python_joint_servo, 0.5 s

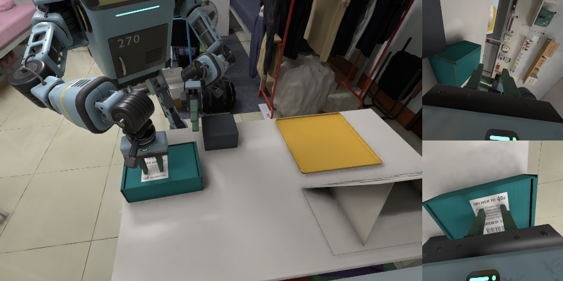R joints 101 29 -75 64 75 -92 61, 629 -246 85, 0 -2 -100, -46 -89 1, 34. L joints 68 11 -58 97 3 -44 131, 614 -81 157, 79 -56 -25, 21 -14 97, 40. Torso joints 424. Base. Camera 1035 -332 586, -56 41 -72, 61 79 -3
right.servo_j([1.761, 0.507, -1.312, 1.120, 1.308, -1.610, 1.058])
right.gripper.move(0.034)
left.servo_j([1.195, 0.195, -1.007, 1.686, 0.044, -0.766, 2.282])
left.gripper.move(0.040)
torso.move(0.424)
base.move(0.000, 0.000, 0.000)

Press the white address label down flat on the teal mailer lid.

right.servo_j([1.770, 0.539, -1.329, 1.219, 1.336, -1.630, 1.127])
left.servo_j([1.199, 0.195, -1.010, 1.680, 0.062, -0.770, 2.279])
torso.move(0.425)
